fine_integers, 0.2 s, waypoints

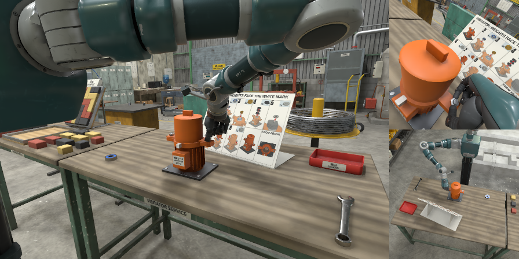R 493 -130 972, -6 20 -98, 95 31 0, 5, tips 18 31 106, 19 58 108, 7 43 73, -10 41 64, -21 39 57. Base. Camera -140 -499 1190, 81 54 -23, 55 -83 -4
49264,-13013,97209,-17423,-24017,-1882,494,1761,3086,10569,1894,5825,10753,655,4335,7256,-984,4051,6360,-2121,3938,5739,0,0,0

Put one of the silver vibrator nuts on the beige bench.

49275,-12988,97237,-17420,-24020,-1892,0,1824,3846,10287,2018,4838,10278,655,4333,6969,-984,4050,6074,-2047,4037,5511,5,16,4
